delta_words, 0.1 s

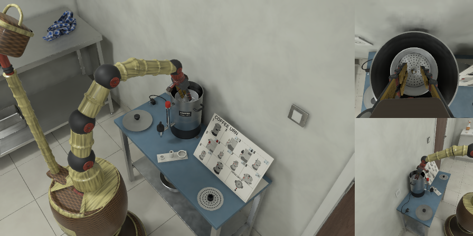R 52 1280 1413, 25 94 24, 69 0 -72, 40. Base. Camera 1557, 0 72 69, 100 0 0

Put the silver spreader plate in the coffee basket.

R up 4 B500500500
